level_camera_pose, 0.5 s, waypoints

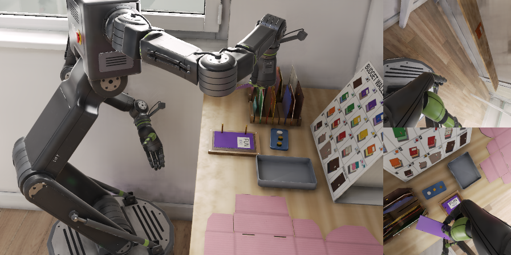R 235 627 1362, -20 64 74, 17 77 -62, 0, tips 15 42 124, 17 53 126, 6 45 63, -10 42 56, -22 41 51. L -112 1008 1490, 2 8 -100, -54 -84 -7, 96, tips 15 12 123, 21 -106 124, 4 -106 125, -13 -107 122, -28 -104 102. Base. Camera 1616, 2 51 86, 100 -3 0
R559657590480564574517577438000t500500500i500500500m500500500r500500500l500500500 L472752622502508400446416493096t500500500i500500500m500500500r500500500l500500500 B500500500

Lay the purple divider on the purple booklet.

R549665572500544590493589456000t501510497i502489496l501499501
